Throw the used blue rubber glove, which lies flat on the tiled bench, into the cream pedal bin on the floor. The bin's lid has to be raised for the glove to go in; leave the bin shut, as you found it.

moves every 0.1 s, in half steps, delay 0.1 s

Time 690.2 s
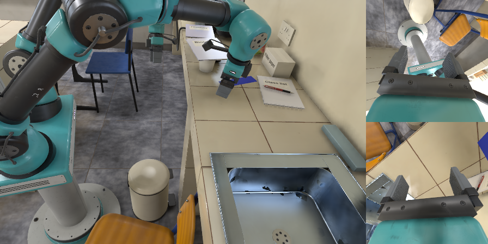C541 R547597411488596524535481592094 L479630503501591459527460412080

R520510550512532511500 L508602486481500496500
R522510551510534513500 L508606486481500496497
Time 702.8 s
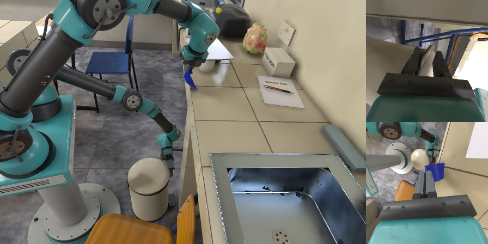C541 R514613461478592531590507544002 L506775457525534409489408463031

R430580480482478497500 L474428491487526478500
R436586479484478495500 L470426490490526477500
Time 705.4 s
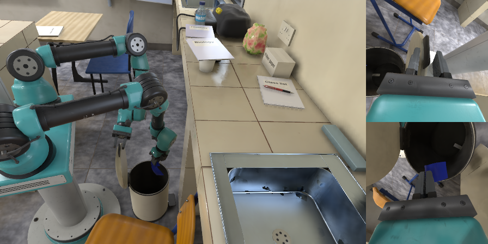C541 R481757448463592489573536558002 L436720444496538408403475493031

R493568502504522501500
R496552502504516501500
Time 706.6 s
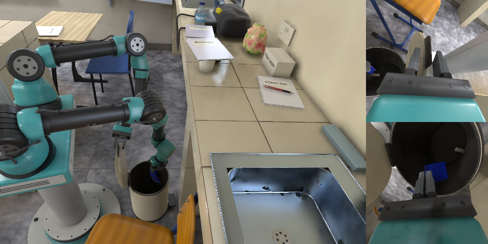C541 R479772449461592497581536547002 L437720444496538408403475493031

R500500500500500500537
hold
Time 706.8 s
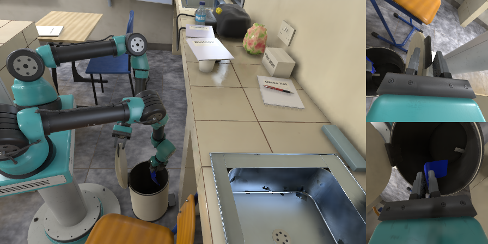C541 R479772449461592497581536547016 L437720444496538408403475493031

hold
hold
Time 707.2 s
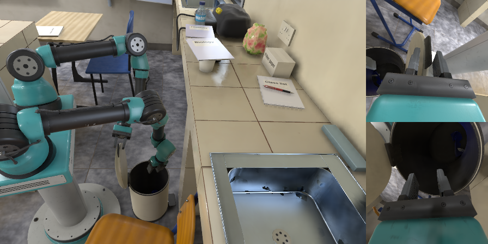C541 R479772449461592497581536546044 L437720444496538408403475493031

R500496500500498500500
R503476500500494500500
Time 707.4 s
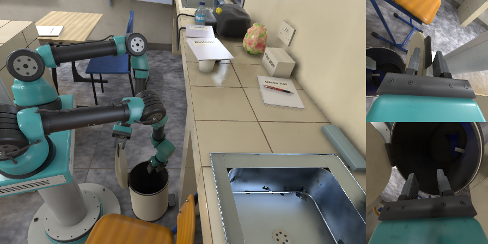C541 R479772449461592497581536547044 L437720444496538408403475493031

R506450499497488500500
R508422499497478498500
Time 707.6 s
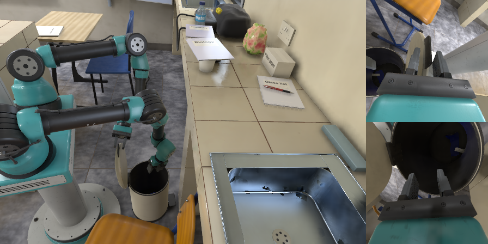C541 R479770449461592497580536548044 L437720444496538408403475493031

R512406497496470495500
R518394496499468492500
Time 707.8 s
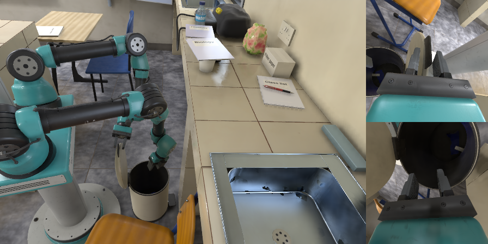C541 R480762449462592492577536553044 L437720444496538408403475493031

R518394496500470493506 L503500500
R518392493500474493500 L510500500
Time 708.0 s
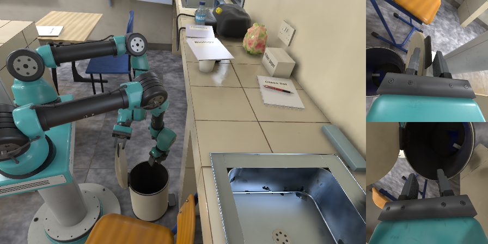C541 R482751448466593488571534562044 L437720444496538408403475493031

R516392492502480494510 L520500503499498502500
R512394494504486495500 L535500506496494505500
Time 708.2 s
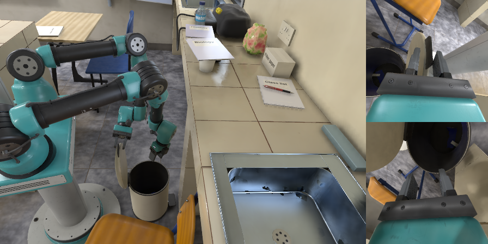C541 R484739448470594485565532569050 L437720444496538408403475493031

R508394496504490495509 L551502508494492508500
R504394498502494494500 L567508510492492511500
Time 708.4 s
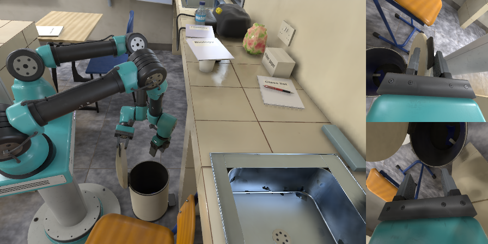C541 R485727447473595485562529573059 L441720445498537407404473492031

R502396501504496495500 L576512512491490516500
R502408504 L579516514490490520500
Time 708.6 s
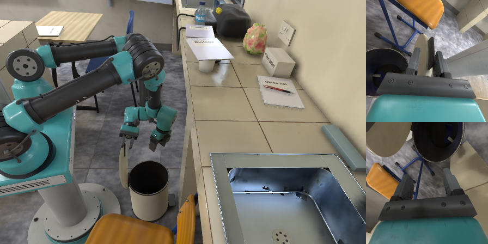C541 R486716447476596485560527575067 L448721446499534406406469490031

R502426504502500497503 L579522514490492523500
R500448503501502498500 L578530513491494526500
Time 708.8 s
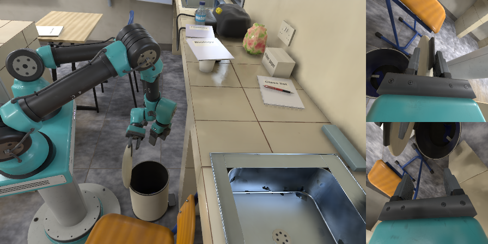C541 R486705447477596486560525576067 L457722447500531405409462488031

R500470500 L574536511491494528500
R500488500 L572540511492494531500
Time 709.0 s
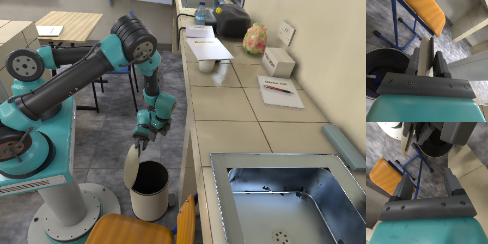C541 R486699447479597487561524576070 L465725449499527404413452488031

L570546510493492532500
L566550509493492532500
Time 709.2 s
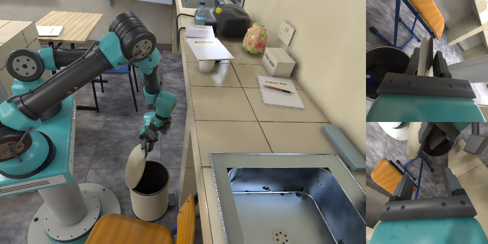C541 R486697447478597487561524576070 L473729450498523403420442488031

L563554510495490534500
L557556510498488533500
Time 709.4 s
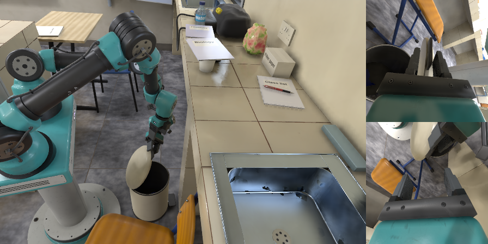C541 R486697447478597487561524576070 L480734452498521402428432487031

L553558510499486532500
L548564509499484532500
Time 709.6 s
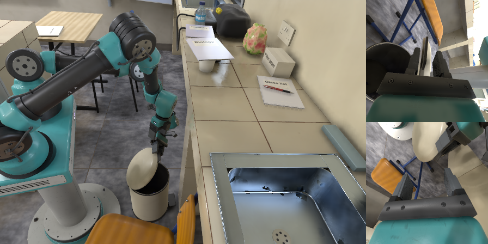C541 R486697447478597487561524576070 L487740453499519402437423486031

L544566508500482530500
L542566507503478530500
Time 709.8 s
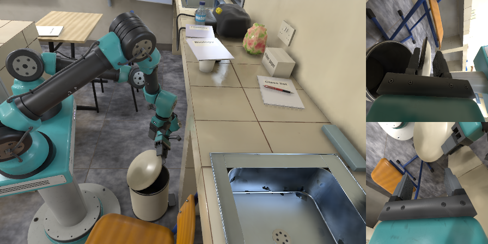C541 R486697447478597487561524576070 L492747454502519402448416483031

L542566504504476528500
L538568503506474525500
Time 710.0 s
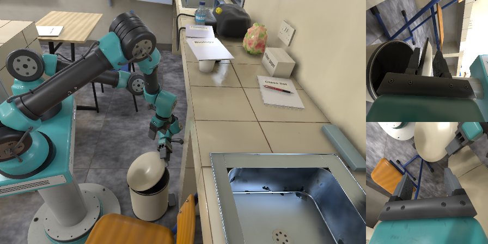C541 R486697447478597487561524576070 L497754455507520402459411479031

L529572504509474524500
L521564506510478520500
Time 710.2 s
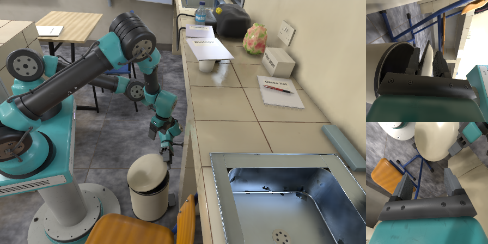C541 R486697447478597487561524576070 L501761455513523404470408474031

L515554506510480517500
L512546507509482514500
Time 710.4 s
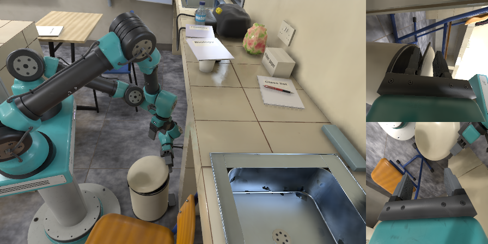C541 R486697447478597487561524576070 L504768456519527406479407469031

L509540504509484512500
L508532503507488510500
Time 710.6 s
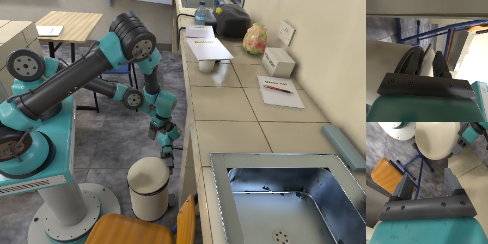C541 R486697447478597487561524576070 L505773456523531408487407465031

L506526502506490509500
L506518502507492508500
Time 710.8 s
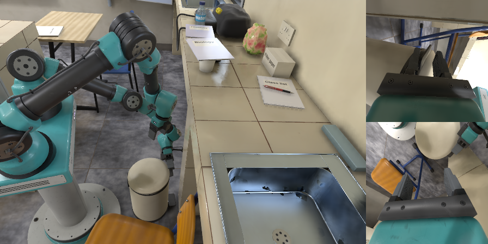C541 R486697447478597487561524576070 L506776457526535410492408462031

L504514501505494506500
L504510501505496504500
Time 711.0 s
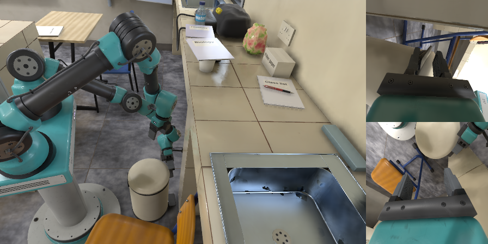C541 R486697447478597487561524576070 L507779457528537411496408460031

L503510500503496502500
L504508501503496502500
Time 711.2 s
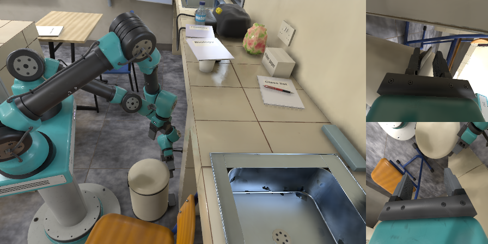C541 R486697447478597487561524576070 L507780457528539413498409459031

L503508502502496504500
L503508502
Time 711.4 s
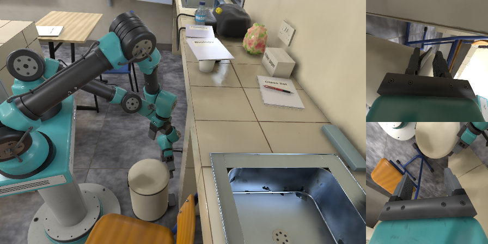C541 R486697447478597487561524576070 L507781457529541413500409458031

L503508502502498501500
L500506503
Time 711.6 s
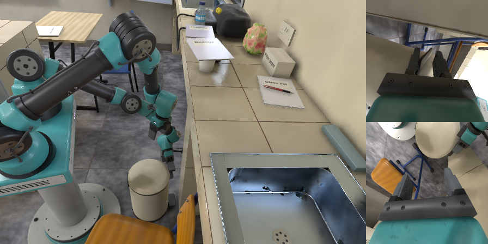C541 R486697447478597487561524576070 L508782458530541414501410457031

L497504508
L495498516
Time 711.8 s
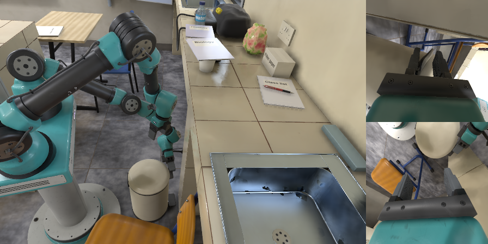C541 R486697447478597487561524576070 L508782458530542414502410457031

L494488525500500500508
L487478538
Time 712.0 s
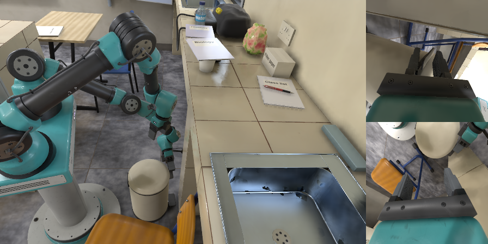C541 R486697447478597487561524576070 L507782459530542414502410457031

L481468548500500500519
R500500500501500498500 L480454553496504499500
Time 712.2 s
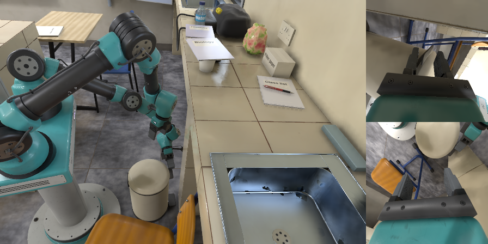C541 R486697447478597487561524576070 L506780463530542414502410457039

L482440554490508497514
L482428547484512498500
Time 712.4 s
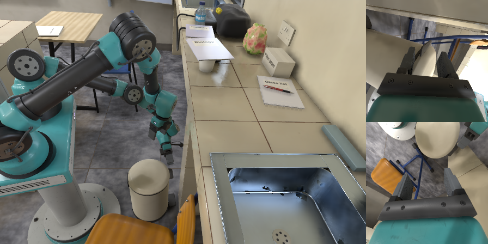C541 R486697447478597487561524576070 L504775469530541414501409458051

L487422538480516497508
L488432529481516496500
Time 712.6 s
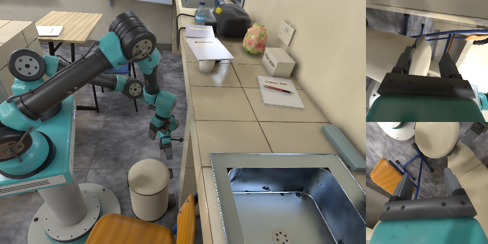C541 R486697447479597487561523576070 L502768474527536410498407463062

L489448524485512496500
L492464517490508497500
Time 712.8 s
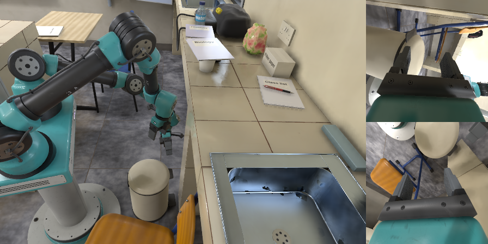C541 R486697447479597487561523576070 L501760478522529407495405470067

L496476512493506500500
L498490503
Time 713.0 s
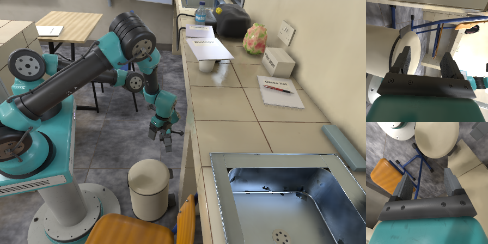C541 R486697447479597487561523576070 L500756480519525405493404473067

L500498500498502499503
hold
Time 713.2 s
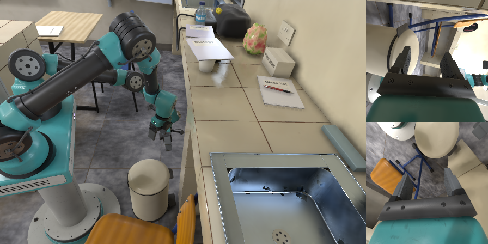C541 R486697447479597487561523576070 L500755480518523404493403475067

L500500500500500500500
hold
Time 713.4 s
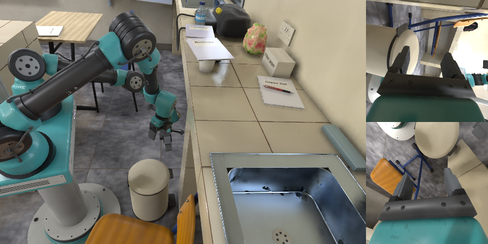C541 R486697447479597487561523576070 L500755480518523404492403475070

hold
hold
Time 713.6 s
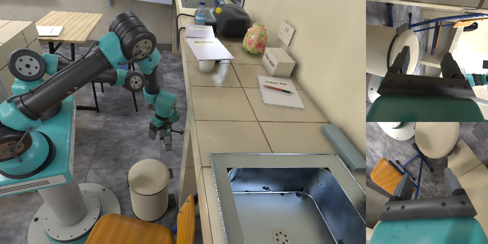C541 R486697447479597487561523576070 L500755480518523404493403475070

hold
hold
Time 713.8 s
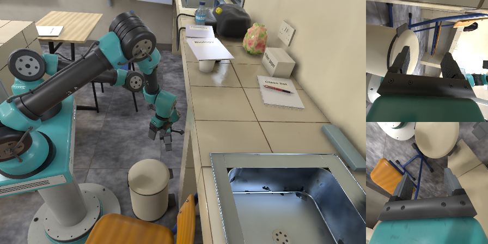C541 R486697447479597487561523576070 L500755480518523404493403475070

hold
hold
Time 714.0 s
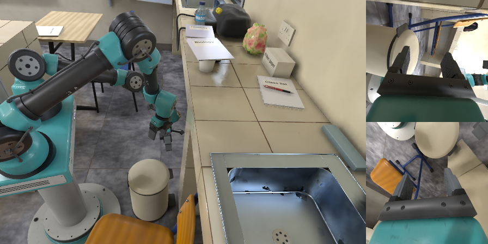C541 R486697447479597487561523576070 L500755480518523404493403475070

hold
hold
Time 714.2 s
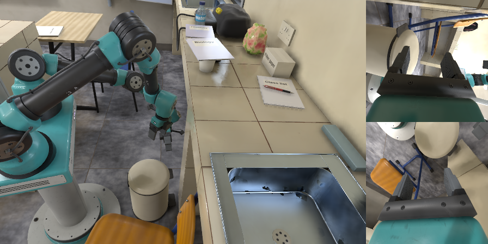C541 R486697447479597487561523576070 L500755480518523404493403475070

done
